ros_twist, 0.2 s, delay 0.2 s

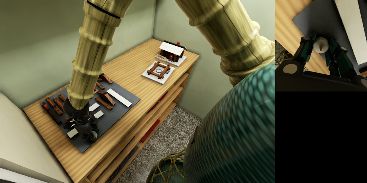R 603 129 40, 0 0 -100, 50 -87 0, 35. Base. Camera 285 261 639, 33 -61 -73, -87 -50 3

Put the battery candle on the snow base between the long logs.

twist: {linear: {x: -0.015, y: -0.189, z: 0.031}, angular: {x: 0.00, y: -0.01, z: -0.12}}
gripper: {position: 0.028}
cmd_vel: {linear: {x: 0.000, y: 0.000}, angular: {z: 0.00}}
